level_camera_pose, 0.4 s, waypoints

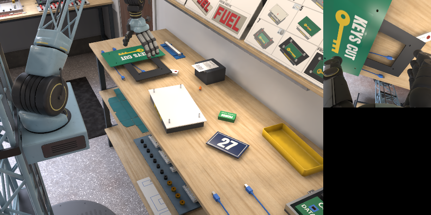R -133 762 1633, 3 100 -2, 73 -3 -68, 152, tips 0 -107 167, 30 104 170, 0 104 170, -30 104 169. Camera 869, -1 57 82, 100 2 0
R467691658503600498573497432152t500500500i500500500m500500500r500500500

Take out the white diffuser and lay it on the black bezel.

R478690631502600499589497454152t500502501i500500499m500499501r500500501
